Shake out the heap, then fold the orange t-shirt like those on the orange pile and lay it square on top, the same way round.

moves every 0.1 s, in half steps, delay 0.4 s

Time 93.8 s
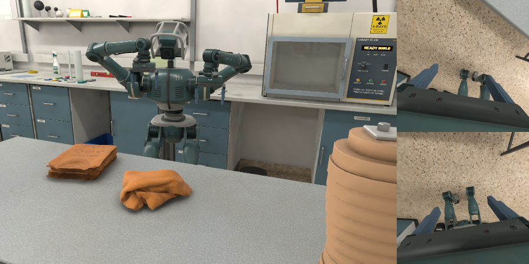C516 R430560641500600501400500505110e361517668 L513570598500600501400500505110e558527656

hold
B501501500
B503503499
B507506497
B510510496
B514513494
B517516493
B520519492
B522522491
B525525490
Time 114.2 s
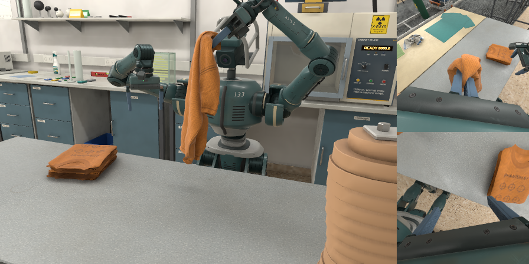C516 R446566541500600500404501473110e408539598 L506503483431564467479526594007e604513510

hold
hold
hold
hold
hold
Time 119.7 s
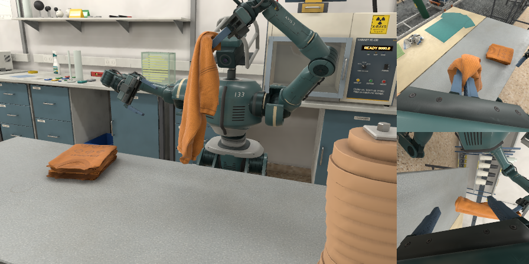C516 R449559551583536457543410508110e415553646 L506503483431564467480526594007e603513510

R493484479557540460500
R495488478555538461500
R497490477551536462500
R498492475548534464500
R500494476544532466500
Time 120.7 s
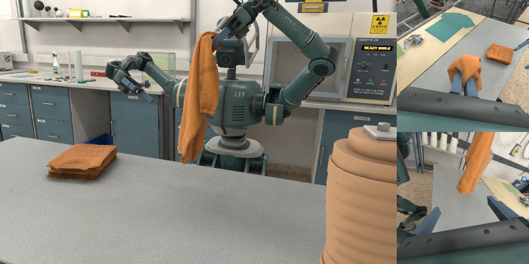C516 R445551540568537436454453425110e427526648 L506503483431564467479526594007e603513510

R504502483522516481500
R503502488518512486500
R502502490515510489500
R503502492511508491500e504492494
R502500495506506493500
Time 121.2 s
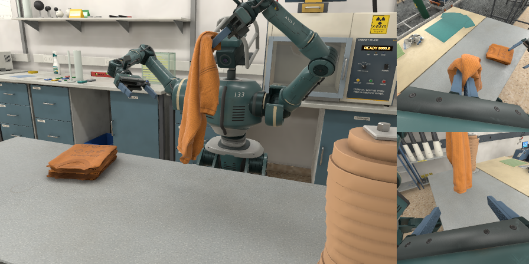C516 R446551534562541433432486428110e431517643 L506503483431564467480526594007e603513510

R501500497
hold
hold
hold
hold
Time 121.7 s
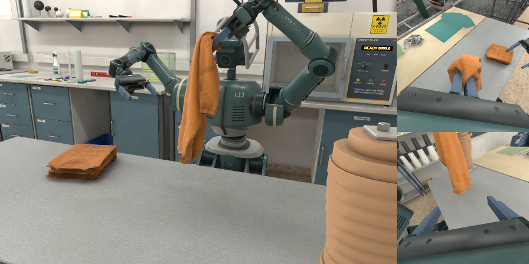C516 R447552532561542433426500433110e432514641 L506503483431564467479526594007e603513510

hold
L502500499500492500500e504490509
L501502497500482500500
L503502497500476500500
R500500500502500499500 L503504497500470500500
L505504496500466500500
L505504498500462500500
L505504496500460500500
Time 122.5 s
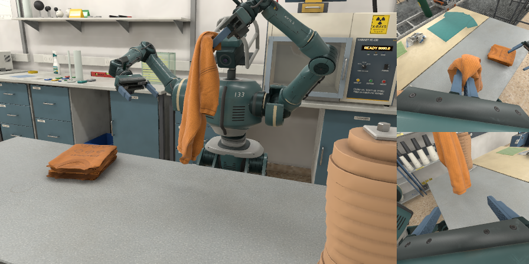C516 R447552532561542433426500433110e432514641 L507503483433564463474526593007e604512511

L505504498500460500500e482470530
L505506498500462500500
L507504497500462500500
L507504497500466500500
L505504498500470500500
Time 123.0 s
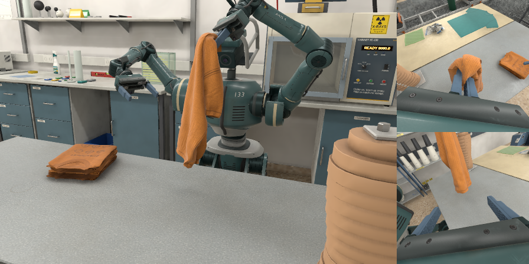C516 R447552532561542433426500433110e432513640 L508504482448564444446526580007e601506516

R500500500 L504504500500476500500
L504502498498482501500
L502500499498490501500
L502500499500496500500
hold
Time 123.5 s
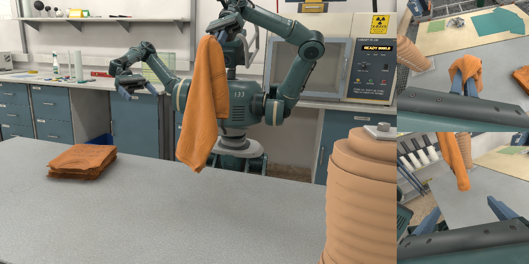C516 R447552532561542433426500433110e432513640 L509506481468564430424526559007e595500522

hold
hold
hold
R503498497
R510490487498500501500
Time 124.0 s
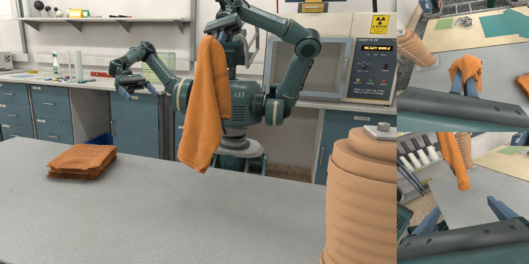C516 R447552532561542433426500433110e432513640 L510506481475564427419527552007e593499524

R519478474496500500500
R532468462493500499500
R545458452490500498500
R557450447489498496500
R566444445489498494500
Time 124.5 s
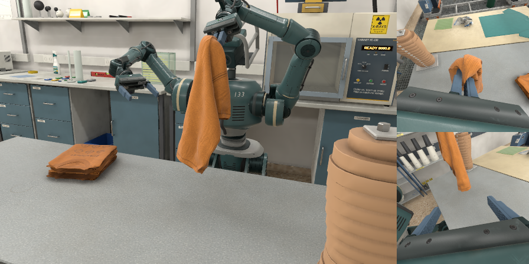C516 R448551531561542433426500433110e432513640 L510506481475564428419527552007e593499524

R573444446489496490500
R576444454490496487500
R573448462490496487500
R568454470493496488500e492498466
R556462478495496489500e490502472
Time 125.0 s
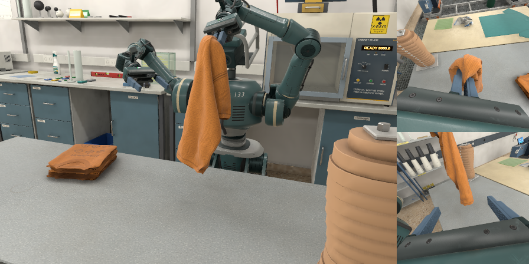C516 R460540519563535431427496432110e431510631 L510506481475564428419527552007e593499524

R540472487496498491500
R524482494
hold
hold
hold
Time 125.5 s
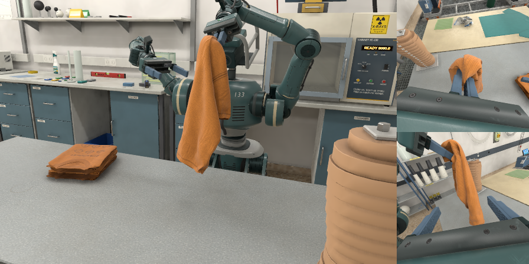C516 R478527509569524431429499429110e429508621 L510506481475564428419527552007e593500524

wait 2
R497498497497502499500
R487492495493506494500
R472484490488514492500e483518512
R455478487483524490500e480524520
R440480483480532489500e473536523
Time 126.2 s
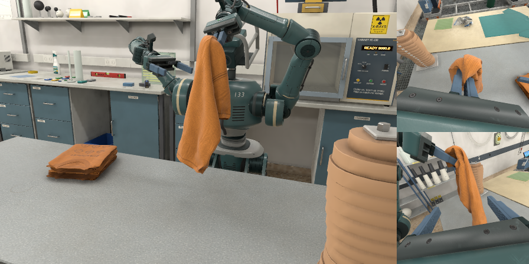C516 R481525508569521431429500429110e429508620 L510506481475564428419527552007e593500524

R424490485483540490500e467548525
R412506488490544491500e464556527
R410526494498546495500e464562527
R413552501509544496500e465566524
R426574510520540500500e468568521
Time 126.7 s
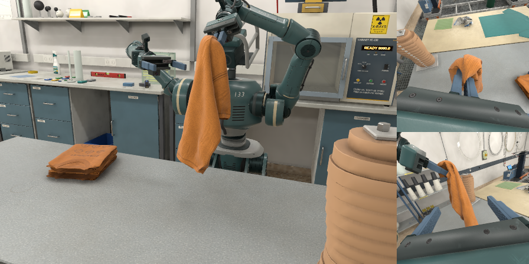C516 R473521505558508419419497442110e424514623 L510506481475564428419527552007e593499524

R444598522532530503500e469572518
R464606529535520506500e473572512
R488602532536508508500e479562507
R502592534536502508500e484552503
R511576535531496506500e488542503
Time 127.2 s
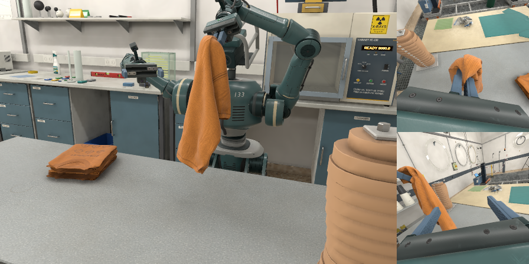C516 R451530504523507403403501477110e415530630 L510506481475564428419527552007e593499524

R512556527522494506500e493528503
R510534518515494504500e496516500
R505514507 L500500500
R503504501
R500500500
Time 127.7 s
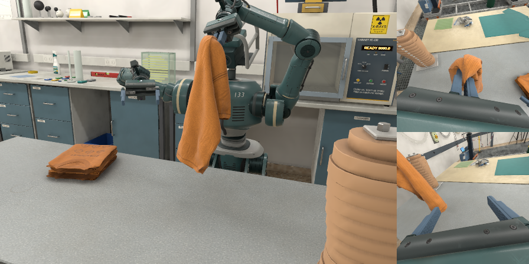C516 R447555513515538409401501484110e409546631 L510506481475564428419527552007e593500524

hold
hold
hold
L500438500e477484521
L500384500e450474539
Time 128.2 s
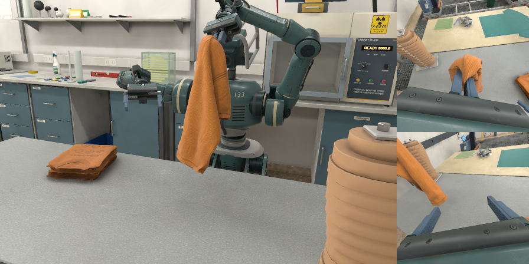C516 R449559515516544412402500482110e409548631 L510506481475564428419527552007e593499524

L500444504
L500564500
L501638493e556526463
L501608497
L500492504
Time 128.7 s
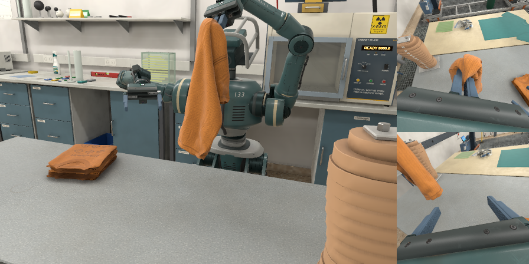C516 R449559515516544412402500482110e409548631 L510492481474564428419526552007e588497528

L501392502
L501360502e441472541
L501448502e476488519
L499562503e529510485
L500636496e554524463
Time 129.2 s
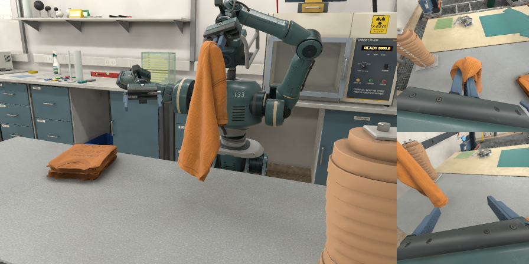C516 R449559515516544412402500482110e409548631 L510505481474564427419527552007e594500524

L501608497
L501494502
L499392503
L499358503e440472542
L501448502e478488520
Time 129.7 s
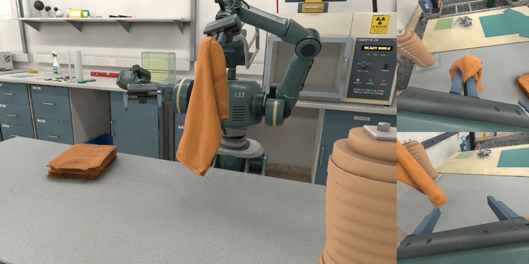C516 R449559515516544412402500482110e409548631 L510510481475564427419527552007e593499524

L500564500e530510485
L503600497e544518472
L501556497
L499512503
hold
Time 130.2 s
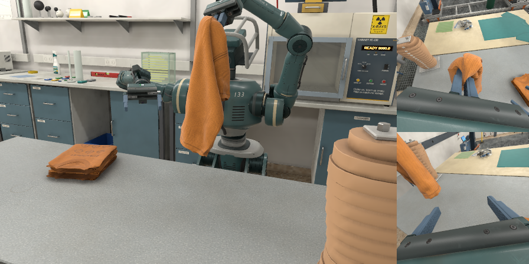C516 R449559516516544412402500482110e409548631 L510495482475564428419527552007e588496528

hold
hold
hold
hold
hold
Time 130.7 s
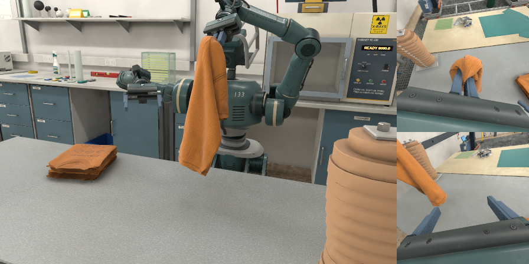C516 R449559515516544412402500482110e409548631 L510506481475564428419527552007e593499525

hold
hold
hold
hold
hold
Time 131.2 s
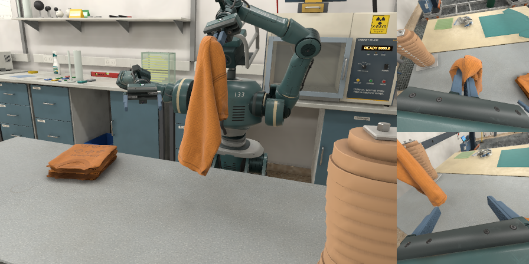C516 R449559515516544412402500482110e409548631 L510506481475564428419527552007e593499524

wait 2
L510504513503500503500
L523508527506500504500
L535510539509500507500
L541514548512498508500
L547516554514498507500e550504511
L552516558516498506500e556506513
L551518563517500508500e554514505
L551520563517500510500e551524491
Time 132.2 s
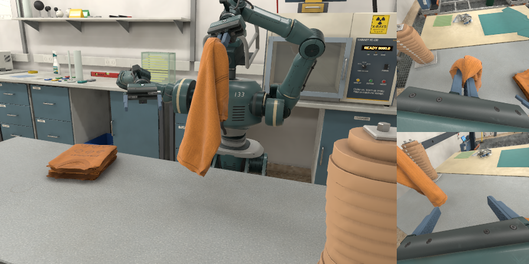C516 R449559515516544412402500482110e409548631 L515508487472567431418521553007e601500525

L551522561517498510500e548526490
L549522557517498510500e547522497
L542524551517498510500e545520502
L535526541517498510500e540520502
L524528531517500508500e530520500
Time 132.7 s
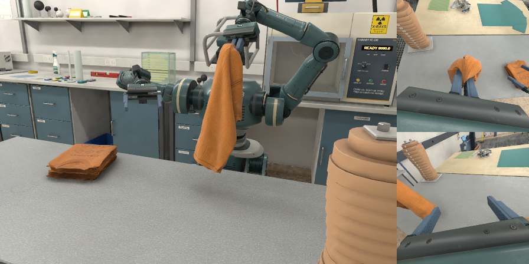C516 R449559515516544412402500482110e409549631 L527512501468573439417509554007e612503526

L515528520516500506500
L504532505513500499500
L498536490509498492500
L491544475509498485500
L486550463508500483500
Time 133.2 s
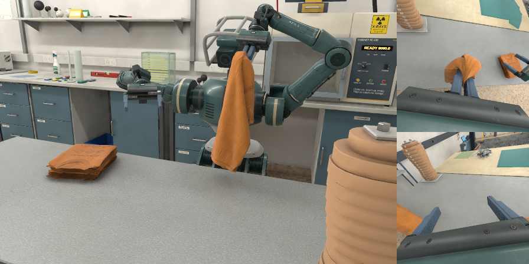C516 R449559515516544412402500482110e409549631 L537519514462578450416493553007e623508525

L482556449508500483500
L479560442509500485500e472510471
L476562434509500485500e471512469
L473566429507500486500e465514465
L473568422505498487500e462520462
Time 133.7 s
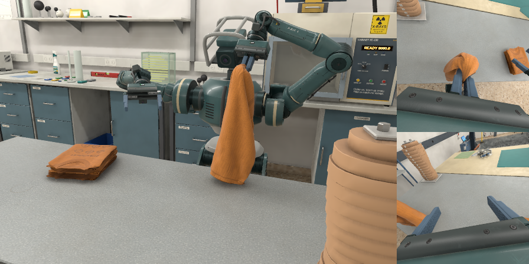C516 R449559515516544412402500482110e409548631 L536529510469585457415495552006e622511521

L473570422506498489500e460522463
L471570423506500489500e460524463
L471568423505500491500e459524466
L472568427502500495500
L476566430500500496500
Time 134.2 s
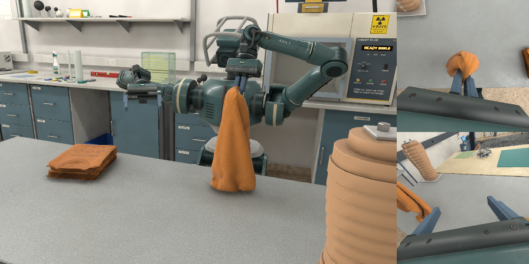C516 R449559515516544412402500482110e409548631 L529548491482592465414503551006e611516510

L477566432
L475568432
L474572431496500502500e472534475
L473576429e468534477
L472578427e464540477
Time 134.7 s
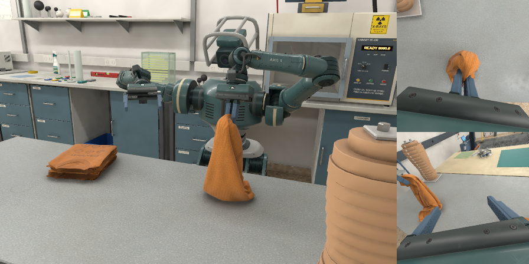C516 R449559515516544412402500482110e409548631 L523564473488594468415507551006e603522503

L473580424e462546477
L474580426496500502500e458548479
L473578429e457550482
L475574432e453552483
L476570436e451550489
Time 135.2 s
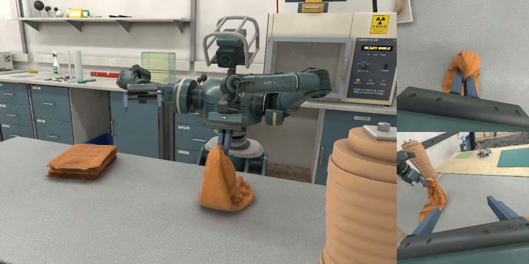C516 R449559515516544412402500482110e409548631 L516584455489594467414508551006e594532496

L480562443
L481554452
L485542461
L489532470498500501500
L495516483
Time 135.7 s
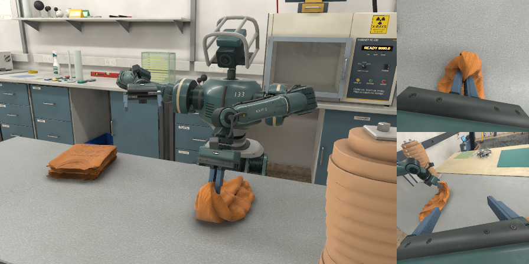C516 R449559515516544412402500482110e409548631 L510604436488593466415508551006e581545491

hold
hold
hold
L500500500
hold
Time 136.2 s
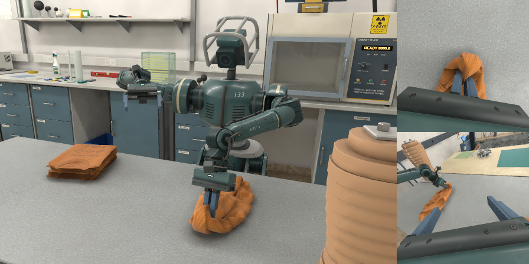C516 R449559515516544412402500482110e409548631 L506615427488593466415508551006e572554491

hold
hold
L500500500500500500507
hold
hold
L499498498
L499498498500500500514
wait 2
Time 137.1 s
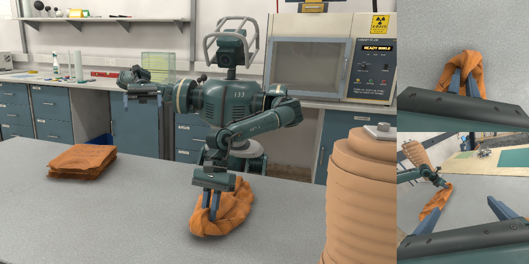C516 R449559515516544412402500482110e409548631 L506615427488593465415508551013e572554491

hold
L500498500500500500514
hold
L500496500500500500519
L500496500
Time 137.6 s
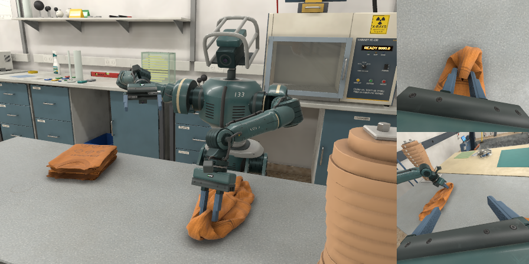C516 R449559515516544412402500482110e409548631 L506614427488593465415508551027e572554491

L500494500500500500510
L503484501
L505472502500500500506
L509456505
L511442506500500500505
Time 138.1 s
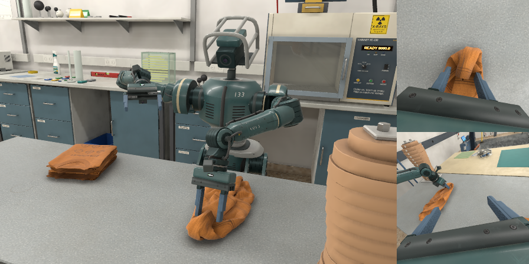C516 R449559515516544412402500482110e409548631 L506614427488593465415508551055e572554491

L516432506e519462505
L520432506500500500506e523458507
L521436508
L524444511
L529452516502502499500
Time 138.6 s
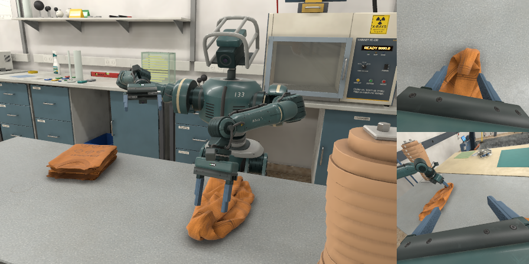C516 R449559515516544412402500482110e409548631 L508605428488593465415508551071e575549491

L538458523504504498500
L549460533505506498500
L562462543508510494500
L572464549512514493500e572474514
L579464555514516492500e576476519
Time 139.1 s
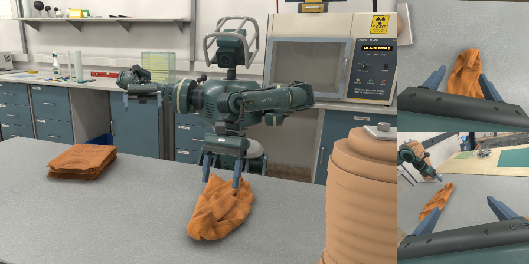C516 R449559515516544412402500482110e409548631 L514589430488593465415508552077e582540493

L585466561516516491500e579482522
L590468566516518491500e578490523
L592468567518520490500e577494527
L591470567517520488500e572496530
L586472563517518488500e565500528
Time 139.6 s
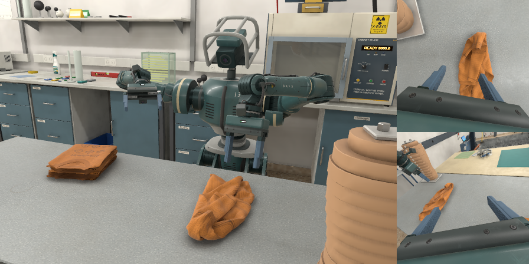C516 R449559515516544412402500482110e409549631 L533578443489596475422507562077e604533497

L582476558516518491500e558502527
L573480553514516492500
L565482548512514493500
L551484537510510493500
L537488525508508494500
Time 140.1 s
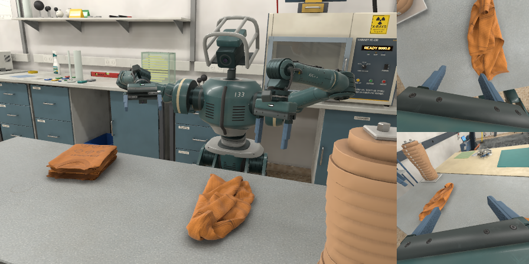C516 R449559515516544412402500482110e409548631 L554571459494599489432504574077e619533503

L519494514
hold
hold
hold
B501502500
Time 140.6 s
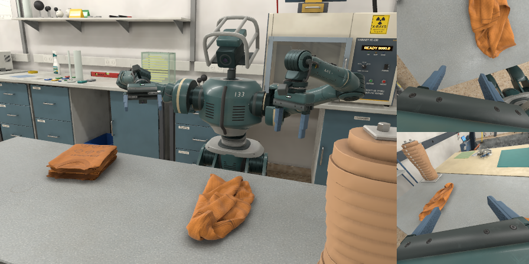C516 R449559515516544412402500482110e409548631 L569566470499600499441500581077e630534508

B504509501
B508517501
B512525502
B514530502
B515532503
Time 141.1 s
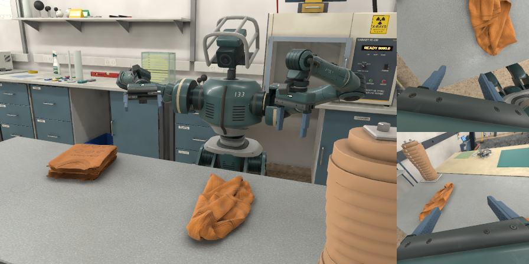C516 R449559515516544412402500482110e409548631 L570566470500600500442500581077e630534508

B515530503
B513526502
B509519501
B505511501
hold
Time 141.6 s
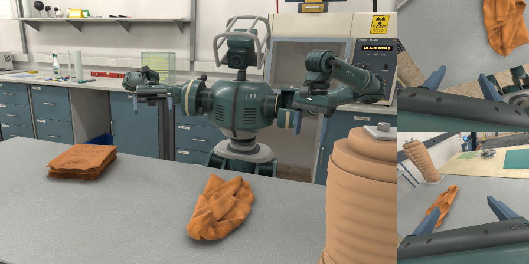C516 R461559503517544412402500481110e418548620 L582566459500600500441500581077e641534499

hold
hold
hold
hold
hold
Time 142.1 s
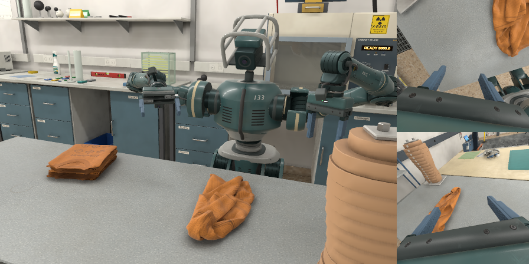C516 R467559497517544412402500481110e425548612 L588566453500600500441500581077e648534492

R497500499
R493500499500502496500
R484502498500506491500
R475502498502510484500e497524499
R469504494502512480500e496530500
R466508491502514475500e494540496
R462514488504516470500
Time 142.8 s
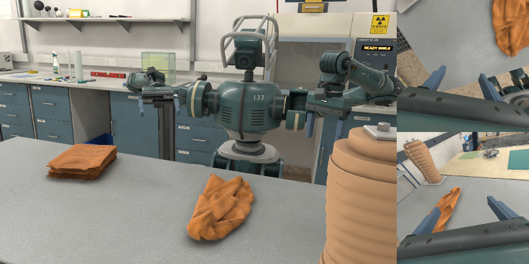C516 R466559497517544412402501481110e425549613 L588566454500600500441500581077e648534493

R463518486506516465500e491558484
R470524481509514461500e491564475 Le500500500
R478532475510512458500e493566464
R492534466512510458500e495566448
R508540459517506458500e496566436
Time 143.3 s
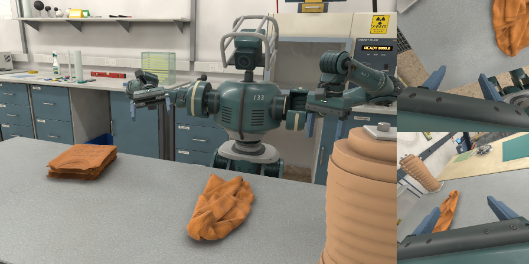C516 R458561495516542411402521493110e423559612 L588566454500600500441500581077e648534492

R527542451518502457500e499558424
R546544445524498459500e503550411
R568540442526494465500e508540398
R587536440529490472500e512524388
R603534442532488477500e520510380
